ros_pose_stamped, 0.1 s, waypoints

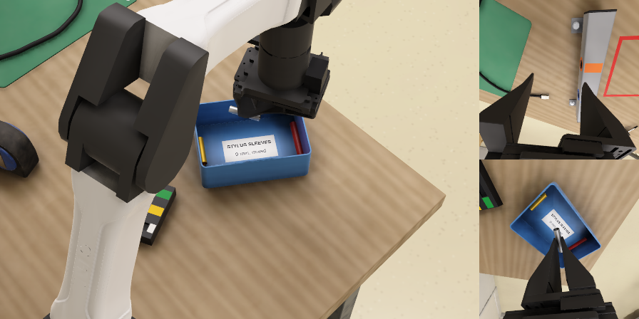R 426 -260 886, 0 0 -100, 97 25 0, 8. L 398 294 923, -1 -4 -100, -8 100 -4, 75. Camera -72 -582 1681, 45 30 -84, 56 -83 1
right_pose: {position: {x: 0.4259, y: -0.2595, z: 0.8856}, orientation: {x: -0.611, y: -0.791, z: -0.001, w: 0.002}}
right_gripper: {position: 0.0078}
left_pose: {position: {x: 0.3976, y: 0.2944, z: 0.9230}, orientation: {x: 0.041, y: -0.999, z: 0.018, w: 0.008}}
left_gripper: {position: 0.0750}

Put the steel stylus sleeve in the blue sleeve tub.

right_pose: {position: {x: 0.4259, y: -0.2595, z: 0.8456}, orientation: {x: -0.617, y: -0.787, z: -0.001, w: 0.000}}
right_gripper: {position: 0.0000}
